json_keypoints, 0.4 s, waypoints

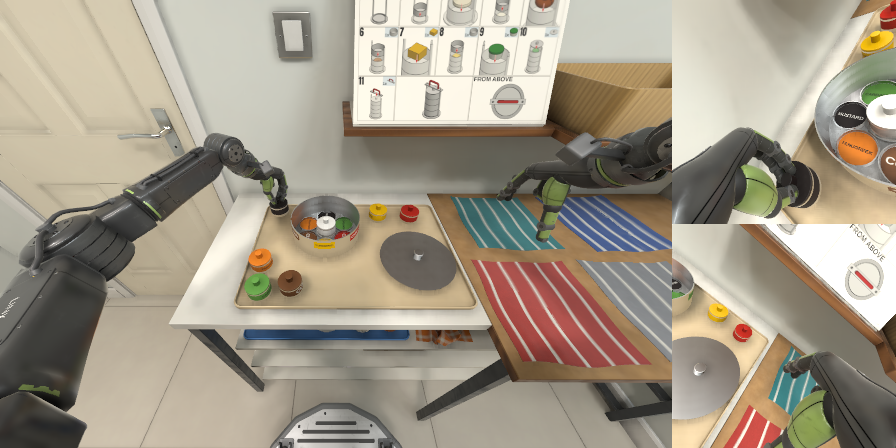R 436 -361 1000, 0 0 -100, 100 0 0, 96, tips 15 -12 123, 23 106 124, 6 106 125, -10 40 66, -21 39 60. L 664 183 865, -1 0 -100, -87 50 1, 9, tips 15 -35 125, 24 -60 125, 7 -58 126, -10 -41 57, -21 -41 52. Base. Head 0 43. Camera 105 -1 1282, 73 0 -68, 0 -100 0
{"right": {"points": [435.9, -361.6, 1120.1, 377.7, -361.4, 1000.2, 493.7, -361.4, 1000.0], "thumb": [15.0, -12.3, 123.0], "index": [23.2, 105.5, 124.3], "middle": [6.1, 106.3, 125.3], "ring": [-9.9, 39.9, 66.2], "little": [-21.1, 38.9, 59.9]}, "left": {"points": [664.5, 182.4, 984.9, 651.4, 189.8, 865.0, 676.3, 175.4, 864.8], "thumb": [15.3, -35.1, 124.8], "index": [24.3, -59.6, 125.0], "middle": [6.6, -58.2, 125.7], "ring": [-9.8, -41.0, 57.0], "little": [-21.5, -40.7, 52.0]}, "base": [0.0, 0.0, 0.000], "head": [0.000, 0.752]}

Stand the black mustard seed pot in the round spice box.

{"right": {"points": [435.5, -361.7, 1120.2, 377.5, -361.6, 1000.3, 493.5, -361.6, 1000.2], "thumb": [14.9, -12.0, 123.1], "index": [23.1, 105.6, 124.3], "middle": [5.9, 106.3, 125.3], "ring": [-9.9, 40.2, 66.1], "little": [-21.4, 39.1, 60.1]}, "left": {"points": [665.0, 182.0, 1025.8, 655.5, 187.2, 905.9, 672.8, 177.2, 905.8], "thumb": [16.3, -49.6, 120.3], "index": [22.7, -54.1, 123.2], "middle": [5.8, -50.7, 122.7], "ring": [-9.8, -42.5, 55.9], "little": [-21.2, -40.9, 51.8]}, "base": [-0.1, -0.1, 0.000]}
